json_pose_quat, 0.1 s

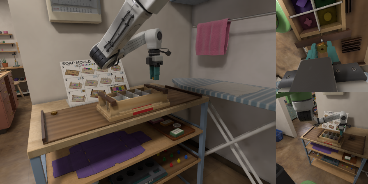R 678 -198 997, 0 1 -100, 100 -5 0, 30. Base. Camera -55 347 1162, 83 -49 -26, -52 -86 -5
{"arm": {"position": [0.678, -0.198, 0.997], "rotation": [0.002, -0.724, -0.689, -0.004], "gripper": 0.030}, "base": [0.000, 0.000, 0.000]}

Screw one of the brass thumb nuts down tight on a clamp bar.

{"arm": {"position": [0.678, -0.197, 0.979], "rotation": [0.002, -0.722, -0.692, 0.000], "gripper": 0.015}}
